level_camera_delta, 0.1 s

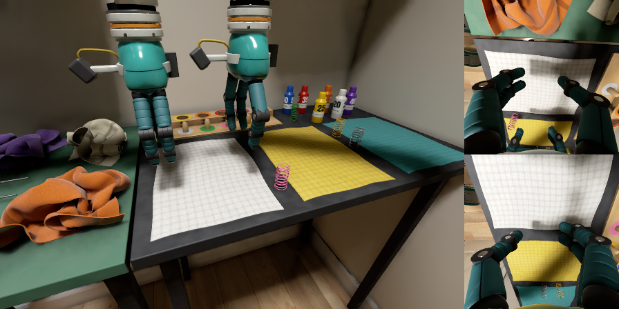R 23 150 331, 0 100 -1, -32 0 95, 58, tips 0 -40 146, 12 35 147, -12 35 147. L -115 157 291, 1 100 0, -31 0 95, 52, tips 0 35 145, 12 -34 147, -12 -34 147. Base. Head -6 31. Camera 230, 0 52 85, 100 0 0

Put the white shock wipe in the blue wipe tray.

R499512499500500500485t500511498i500489498m500489498 L501511500500500500501t500500500i500500499m500500499 B500500500
